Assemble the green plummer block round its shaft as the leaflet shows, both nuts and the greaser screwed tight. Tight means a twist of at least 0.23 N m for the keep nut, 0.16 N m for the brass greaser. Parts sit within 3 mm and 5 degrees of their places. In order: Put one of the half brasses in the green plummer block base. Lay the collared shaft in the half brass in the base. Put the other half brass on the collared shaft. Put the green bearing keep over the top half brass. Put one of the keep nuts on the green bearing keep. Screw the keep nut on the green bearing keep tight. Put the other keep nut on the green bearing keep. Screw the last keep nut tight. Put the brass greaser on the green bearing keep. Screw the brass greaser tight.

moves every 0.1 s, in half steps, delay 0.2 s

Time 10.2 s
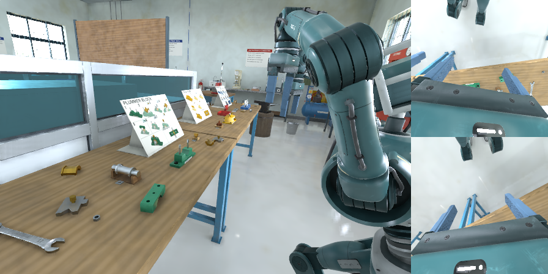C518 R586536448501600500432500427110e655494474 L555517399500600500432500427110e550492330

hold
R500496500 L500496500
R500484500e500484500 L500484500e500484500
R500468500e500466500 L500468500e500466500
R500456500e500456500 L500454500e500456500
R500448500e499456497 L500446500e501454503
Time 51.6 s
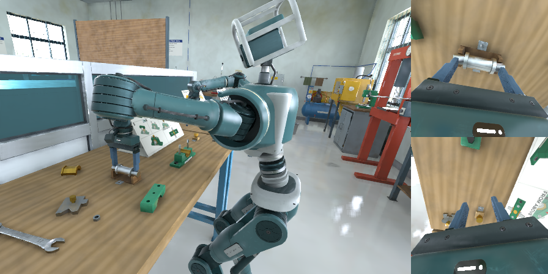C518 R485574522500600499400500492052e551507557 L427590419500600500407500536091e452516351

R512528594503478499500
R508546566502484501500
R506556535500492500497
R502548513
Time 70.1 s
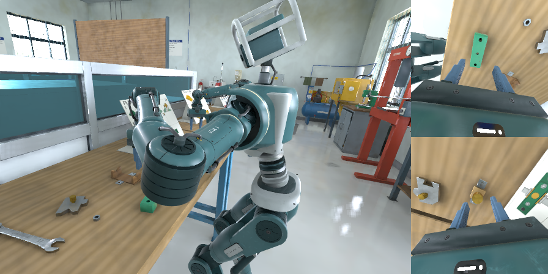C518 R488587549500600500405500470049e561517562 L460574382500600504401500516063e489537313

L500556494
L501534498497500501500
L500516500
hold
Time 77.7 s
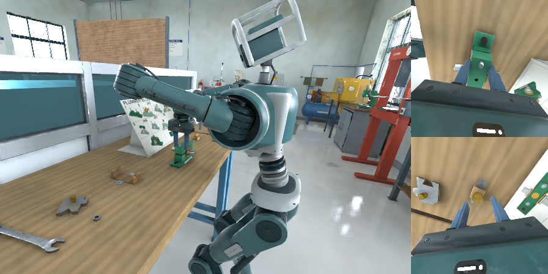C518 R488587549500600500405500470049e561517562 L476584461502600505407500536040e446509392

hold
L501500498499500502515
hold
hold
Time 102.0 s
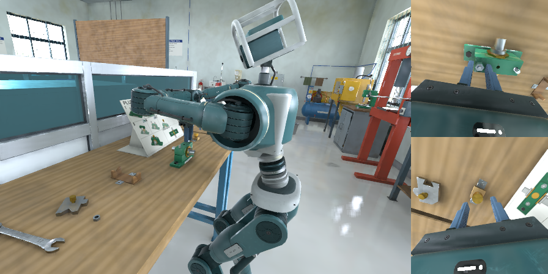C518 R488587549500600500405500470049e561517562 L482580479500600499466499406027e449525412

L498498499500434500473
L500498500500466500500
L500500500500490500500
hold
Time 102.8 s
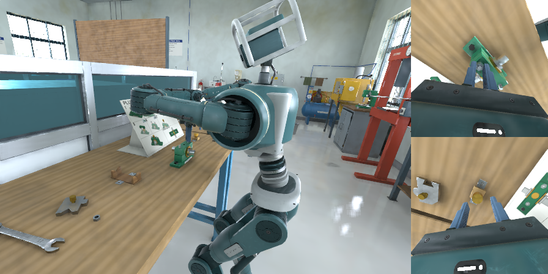C518 R488587549500600500405500470049e561516562 L482580479501600500522499402016e448525412

L500502500501606498500
L500502500499612497500
L500502500499612497500
L500502500499614497500e500500500
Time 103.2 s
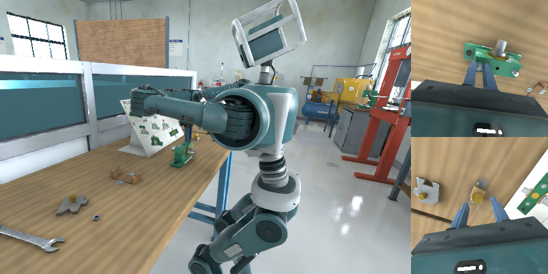C518 R488587549500600500405500470049e561516562 L482580479500600500454500411016e448525412

L500502500499614497500
L500502500499614497500
L502502501499614497500
L502502501499614497500
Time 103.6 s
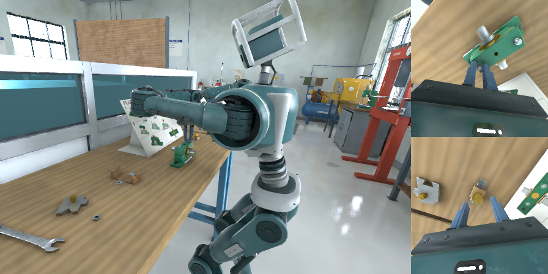C518 R488587549500600500405500470049e561516562 L482580479500600500403500476016e448526412

L502502501499614497500e500500500
L502502501499616497500
L502502501499614497500
L502502501499614496500
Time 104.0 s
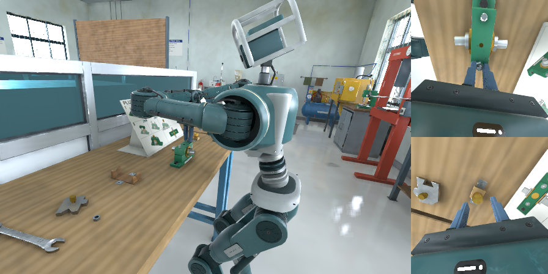C518 R488587549500600500405500470049e561517562 L482580479499600500419500558016e448527412

L502502501499614496500e499502497
L502502501499614497500
L503502499499614497500
L503502499499614497500
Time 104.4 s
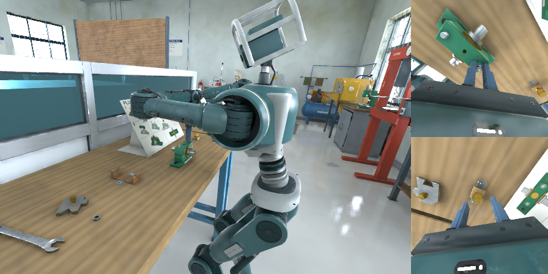C518 R488587549500600500405500470049e561516562 L482580479499600500491500600016e448528412

L503502499497616497500
L503502499497616497500e501498503
L503502499499614497500
L503502499499614497500
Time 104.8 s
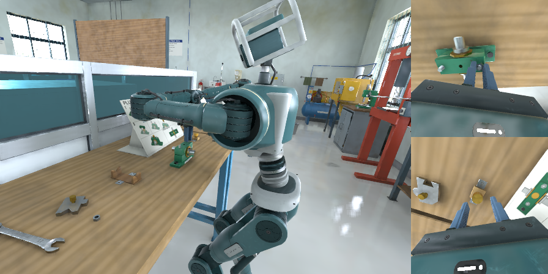C518 R488587549500600500405500470049e561516562 L482580479500600500570500571016e448529412

L503502499499610497500
L503502499499590497500
L503502499499566497500
L503502499499536497500
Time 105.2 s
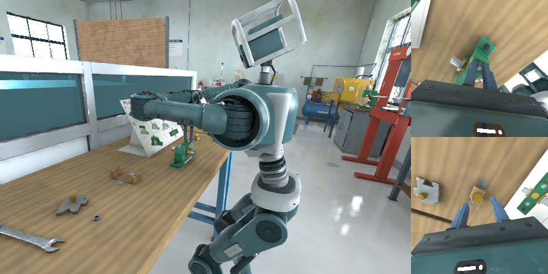C518 R488587549500600500405500470049e561516562 L482580479499600500600501497016e448530412

hold
hold
L503500499499500497511
hold
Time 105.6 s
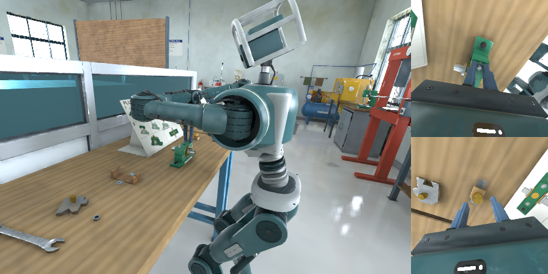C518 R488587549500600500405500470049e561516562 L482580479499600500597501474016e448530412

L500500500
L498500499500498500500
L500500500500494500500
L500500500500468500500
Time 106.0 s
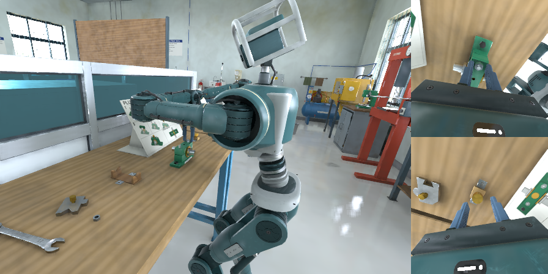C518 R488587549500600500405500470049e561516562 L482581479500600500597500474027e448530412

L500500500499438502500e500492500
L500500500499412502500
L499500502501394503500
L500500500501386503500
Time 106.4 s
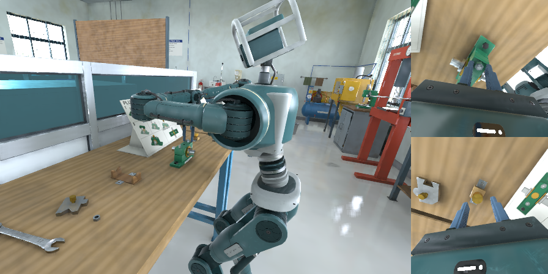C518 R488587549500600500405500470049e561516562 L482581479500600500600500506027e448530412

L500500500499386502500e501494503
L500500500500388500500
L500500500501386503500
L500500500501386503500e501494503
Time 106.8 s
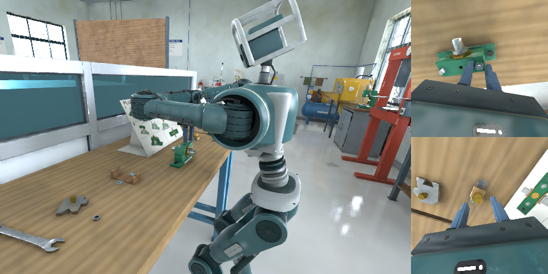C518 R488587549500600500405500470049e561516562 L482581479500600499561500579027e448529412

L500500500499386502500
L500500500500386500500
L500500500500388500500
L498500499499386502500e500494500
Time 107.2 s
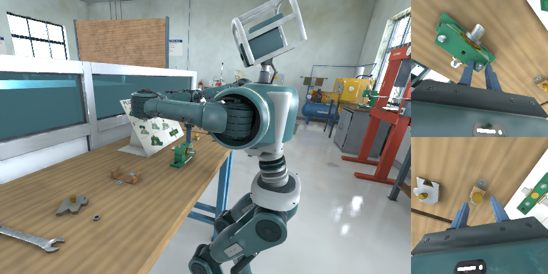C518 R488587549500600500405500470049e561516562 L482580479500600500490500600027e448528412

L500500500499386502500
L500500500501386503500
L500500500501386503500e501492498
L500500500499386502500
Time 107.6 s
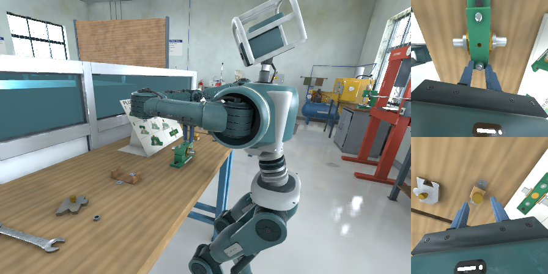C518 R488587549500600500405500470049e561515562 L482581479500600500413500549027e448528412

L500498500499386502500
L500498500501386503500
L500502500502386501500
L500502500500386500500e499492497
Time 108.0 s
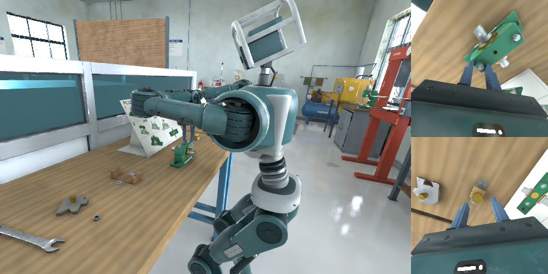C518 R488587549500600500405500470049e561517562 L482580479500600499406499465027e448527412

L500500500499386502500
L500500500501386503500
L500500500501390503500
L500500500500410500500
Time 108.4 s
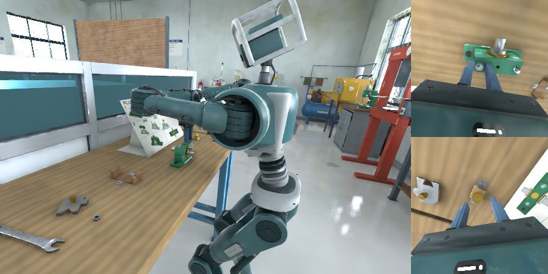C518 R488587549500600500405500470049e561516562 L482581479500600499465499406027e448525412

L502500501500436500473e500494500
L500500500500466500500
L500500500502488501500
hold
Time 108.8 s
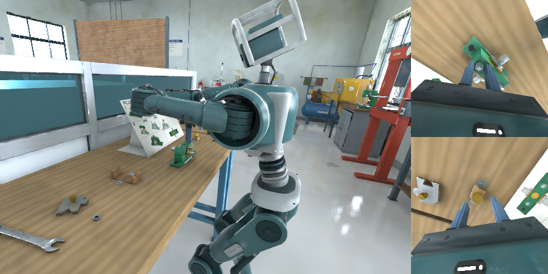C518 R488587549500600500405500470049e561516562 L482581479500600499521499402024e448525412

L500500500500506500500
L500500500500532500500
L500500500500562500500
L500500500498588499500
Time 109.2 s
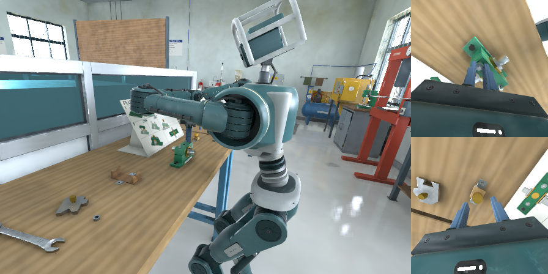C518 R488587549500600500405500470049e561516562 L482581479500600500522500402016e448525412

L500502500499606497500
L500502500499612497500e500504500
L500502500499612497500
L500502500499614497500
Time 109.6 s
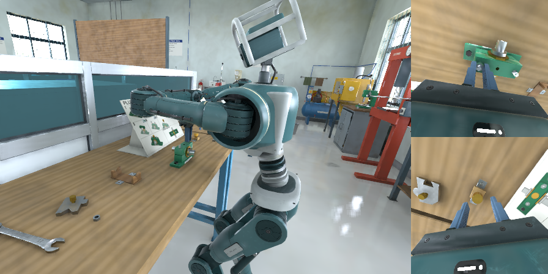C518 R488587549500600500405500470049e561516562 L482581479500600500454500411016e448526412

L500502500499614497500e500500500
L500502500499614497500
L502502501499614497500
L502502501499614497500
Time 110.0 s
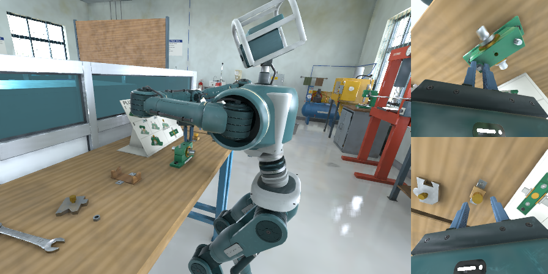C518 R488587549500600500405500470049e561516562 L482581479500600500403500477016e448527412

L502502501499614497500
L502502501499614497500e500500500
L502502501499614496500
L502502501499614496500
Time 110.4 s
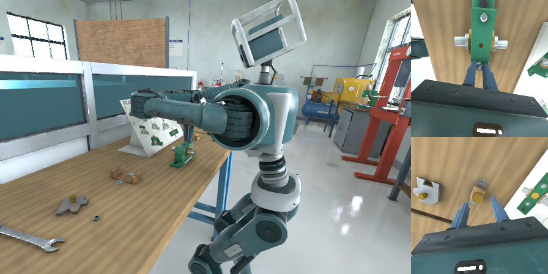C518 R488587549500600500405500470049e561516562 L482581479499600500419499559016e448528412

L502502501499614497500
L502502501499614497500
L503502499497614497500e500500500
L503502499497614497500
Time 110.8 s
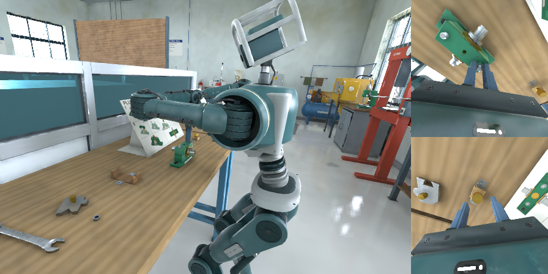C518 R488587549500600500405500470049e561516562 L482581479499600500491500600016e448529412

L503502499499614497500
L503502499499614497500
L503502499499614497500e500500500
L503502499499614497500
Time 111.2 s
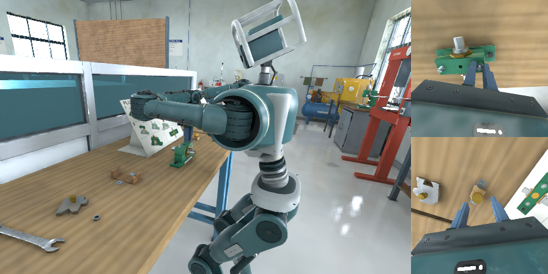C518 R488587549500600500405500470049e561517562 L482581479500600500570500571016e448529412

L503502499499610497500
L503502499499592497500
L503502499499566497500
L501502498498534499500
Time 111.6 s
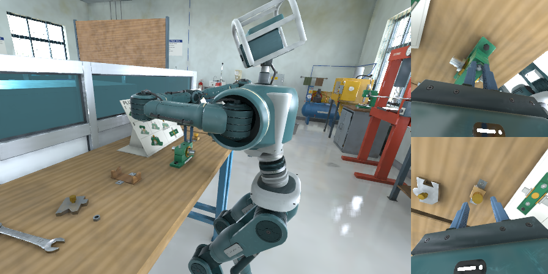C518 R488587549500600500405500470049e561516562 L482581479500600500600500497016e448530412

L501502498498510499500
hold
hold
L501500498498500499511
